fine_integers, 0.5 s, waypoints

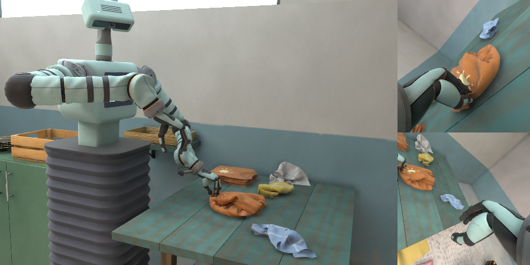R 461 -279 1101, 0 0 -100, 86 50 0, 31, tips 13 17 104, 18 61 105, 4 61 105. L 431 150 830, 26 2 -97, -96 -9 -26, 0, tips 12 -28 104, 18 -39 105, 3 -39 106. Base. Camera 945 -1202 1324, -40 90 -16, 91 41 3
46064,-27901,110059,15666,27229,68,3126,1276,1740,10431,1758,6107,10538,360,6144,10517,43076,15001,82990,-21713,19789,-2621,0,1230,-2782,10434,1783,-3924,10451,285,-3904,10595,0,0,0

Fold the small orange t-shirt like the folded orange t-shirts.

46023,-27827,110104,15662,27221,52,3155,1274,1752,10431,1754,6092,10535,378,6185,10582,43003,15035,82968,-21727,19799,-2611,3322,1256,-1656,10476,1842,-6392,10461,319,-6087,10485,-5,-14,-2
